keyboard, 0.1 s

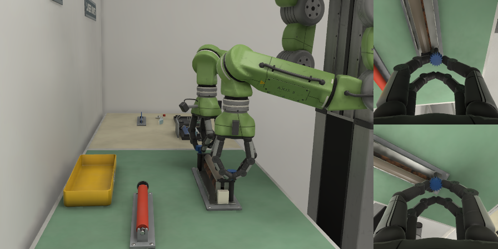R 62 294 1174, 0 100 0, -56 0 83, 17, tips 18 -16 146, 18 17 146, -18 5 141, -18 -5 142. L 114 293 909, -1 100 0, 100 1 -8, 17, tips 18 17 145, 18 -16 146, -18 -5 142, -18 5 142. Base. Camera 377, 0 19 98, 100 -2 0

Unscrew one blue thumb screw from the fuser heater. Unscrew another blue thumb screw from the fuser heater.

R> a1 w2 q6 x1 thumb 0 -2 0 index 0 2 0 middle 0 2 0 ring 0 -2 0 L> d2 w1 q6 thumb 1 1 0 index 0 -2 0 middle 0 -2 0 ring 0 2 0
